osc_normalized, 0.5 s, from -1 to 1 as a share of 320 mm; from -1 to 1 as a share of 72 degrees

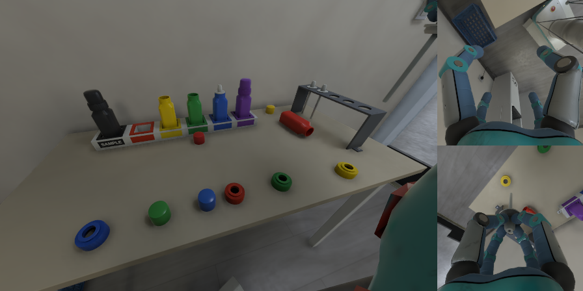R 179 -531 365, 2 -1 -100, 94 -33 2, 12, tips 0 -13 122, 12 0 122, 0 13 122, -14 0 122. L 347 327 327, -1 1 -100, 0 -100 -1, 100, tips 0 57 123, 57 0 123, 0 -57 123, -57 0 123. Base. Head -36 38. Camera 144 -51 340, 64 -46 -62, -59 -81 0

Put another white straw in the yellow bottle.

[0.004, 0.000, -0.001, 0.000, 0.000, 0.000, 1.00, 0.000, 0.000, 0.000, -0.002, 0.000, 0.003, 0.000, 0.000, 0.000, 0.000, 0.000, 0.000, 0.004, 0.000, -0.001, 0.000, 0.000, 0.000, -0.59, 0.000, 0.000, 0.000, 0.000, 0.000, 0.000, 0.000, 0.000, 0.000, 0.000, 0.000, 0.000, 0.286, -0.004, -0.028, 0.000, 0.000]
